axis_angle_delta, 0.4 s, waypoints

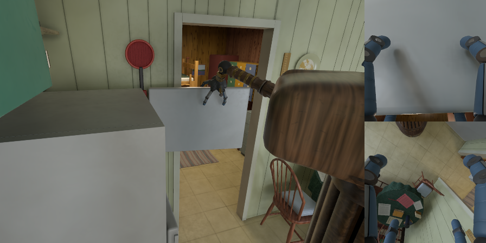R 634 -96 1860, 2 14 -99, 83 55 10, 195, tips 0 -110 179, 109 0 179, 0 109 179, -109 0 179. L 836 745 1596, 50 39 -77, -87 26 -43, 186, tips 0 102 179, 103 0 179, -1 -103 179, -102 0 179. Camera -536 301 1917, 84 42 -35, 46 -89 2

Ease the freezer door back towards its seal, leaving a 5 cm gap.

right position: 0.0 0.0 0.0; rotation: 0.70 -0.71 -0.06 0.2
left position: -7.5 -4.8 0.6; rotation: 0.35 0.61 -0.71 8.9; gripper: 18.5; thumb: 0.0 0.0 0.0; index: 0.0 -0.1 -0.1; middle: 0.1 0.1 0.0; ring: 0.0 0.0 0.0
